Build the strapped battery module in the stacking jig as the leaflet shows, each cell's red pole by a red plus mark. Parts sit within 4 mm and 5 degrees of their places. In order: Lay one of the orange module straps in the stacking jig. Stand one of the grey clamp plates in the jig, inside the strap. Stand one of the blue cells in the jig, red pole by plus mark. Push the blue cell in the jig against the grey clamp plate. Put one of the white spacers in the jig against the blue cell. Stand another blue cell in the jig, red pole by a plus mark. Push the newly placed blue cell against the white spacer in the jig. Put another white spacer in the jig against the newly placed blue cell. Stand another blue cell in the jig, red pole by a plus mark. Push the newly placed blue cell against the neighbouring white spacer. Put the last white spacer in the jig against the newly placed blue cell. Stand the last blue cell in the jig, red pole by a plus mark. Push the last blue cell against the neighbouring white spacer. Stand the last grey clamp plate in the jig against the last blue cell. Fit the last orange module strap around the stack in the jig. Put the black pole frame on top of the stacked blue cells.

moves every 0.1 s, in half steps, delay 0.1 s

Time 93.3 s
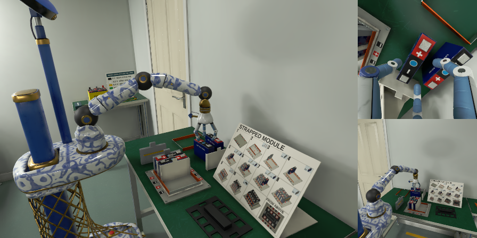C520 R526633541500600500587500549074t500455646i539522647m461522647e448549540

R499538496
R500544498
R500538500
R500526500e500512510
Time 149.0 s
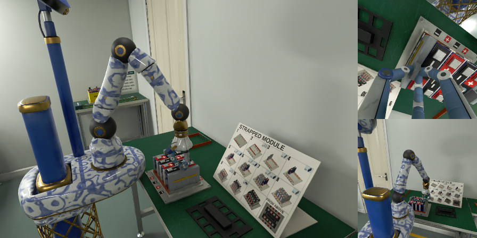C520 R493634469501600500458500591005t500483645i506505643m497505645e443508475

R498504500t501527483
Rt501527483
Rt501527483i475484478
Rt501527483
Rt501527483
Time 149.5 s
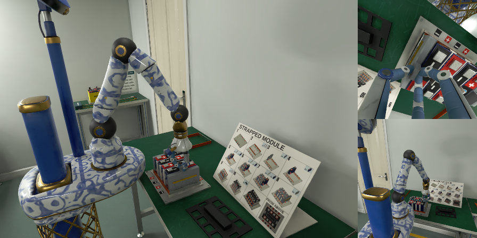C520 R493635469501600500458500591005t500483645i506505643m496505645e443508475

R500500500t500515493i486491491m516489488
Rt500500499i499500500m501500500
Rt500499500i501500500m499500500
Rt500499500i501500500m499500500
Rt500499499i501501499m499500499
Rt500498499i502501499m498501499
Rt500493500i508504501m489505500
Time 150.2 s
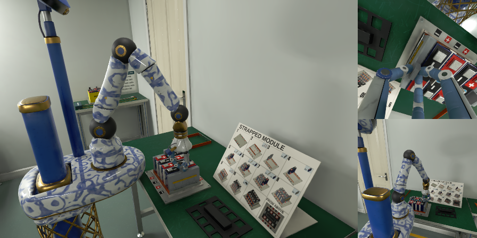C520 R493635469500600500458500591011t500480646i509507643m494507645e443508475

Rt500492501i510504503m484507501
Rt500496501i509504503m487505501
Rt500500501i506502502m493502501
Rt500503500
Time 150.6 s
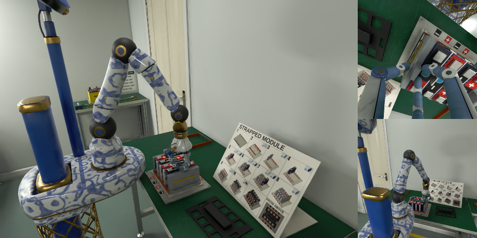C520 R493635469500600500458500591032t500473646i518511646m480513646e443508475

Rt500502500
hold
hold
R500484500
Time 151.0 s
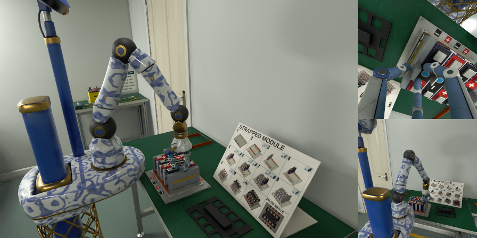C520 R493635469500600500458500591032t500476646i520512646m479512646e443508475

R500466500
R501452504500504500500
R506452513500510500500
R517468532500522500500
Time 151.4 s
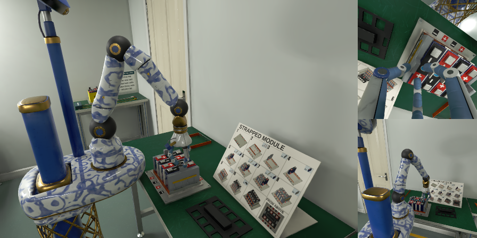C520 R493627470501600500461500592032t500476646i520512646m479512646e436505475

R526488550500536500500
R538498571500554500500
R543500588500566500500
R549502600500572500500
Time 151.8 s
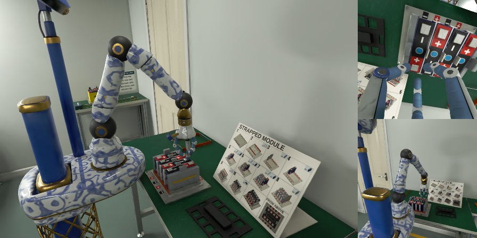C520 R499625482501600500489500599032t500476646i520512646m479512646e439506479

R551502603500574500500
R551500603502576498500e532526562
R549500601502578498500
R547502604502580498500
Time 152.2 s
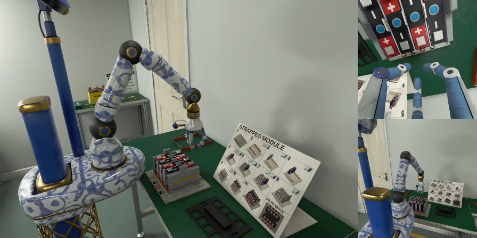C520 R510625503501600500542500591032t500476646i520512646m479512646e446511490

R548504606500580500500
R542510607500584500500
R534518608502590498500
R521528606502594498500
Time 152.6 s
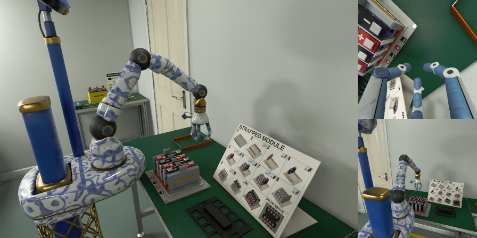C520 R520627528500600499590500544032t500476646i520512646m479512646e454522508

R513536603500594498500
R504542597500592498500
R494546588502590498500
R489548583502588498500
